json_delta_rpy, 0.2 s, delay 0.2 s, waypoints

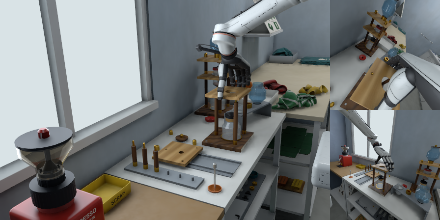R 573 -174 229, 3 -1 -100, 0 -100 1, 136, tips 22 -31 167, 30 156 173, 6 155 174, -17 154 170, -39 147 145. Base. Camera 121 1099 593, 50 -81 -31, -86 -51 -5

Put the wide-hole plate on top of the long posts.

{"arm": {"position": {"x": -0.1, "y": -0.7, "z": -9.8}, "rotation": {"roll": 0.1, "pitch": 0.5, "yaw": -0.1}, "thumb": {"thumb_x": -3.5, "thumb_y": 10.9, "thumb_z": 3.1}, "index": {"index_x": -0.9, "index_y": -20.3, "index_z": 5.9}, "middle": {"middle_x": 0.2, "middle_y": -5.0, "middle_z": 1.0}, "ring": {"ring_x": 0.8, "ring_y": -7.8, "ring_z": 2.0}, "little": {"little_x": 0.1, "little_y": 0.0, "little_z": 0.0}}, "base": {"forward": 0.1, "left": 0.1, "turn_left": 0.0}}
